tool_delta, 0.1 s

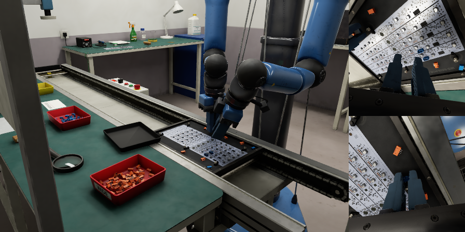R 136 411 926, 0 100 0, 94 0 35, 11. L 133 365 788, -29 90 34, -15 31 -94, 20. Base. Camera 1215, 0 37 93, 100 0 0

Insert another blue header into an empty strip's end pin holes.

R501498487498496515489 L499488507504498462500 B500500500
